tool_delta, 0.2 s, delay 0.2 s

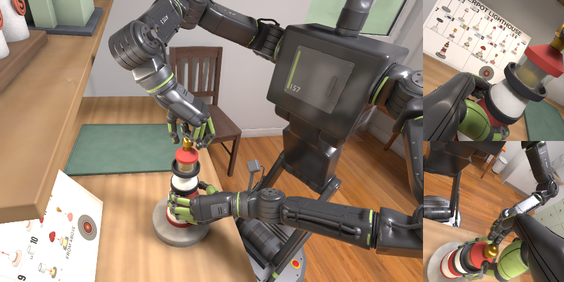R -14 328 439, -1 100 0, 100 1 -6, 36, tips 15 21 125, 24 72 125, 6 73 126, -10 41 64, -21 39 57. L -10 489 434, -59 37 71, 77 0 64, 60, tips 16 -10 125, 21 -83 125, 4 -87 125, -12 -92 121, -27 -83 109. Base. Camera 625, 7 59 80, 99 -12 0

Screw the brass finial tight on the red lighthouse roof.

R499501499500500410501t500500500i500500500m500501500r500499502l500500503 L496500501500500499485t498467493i499517498m500510499r500505500l501501500 B500500500
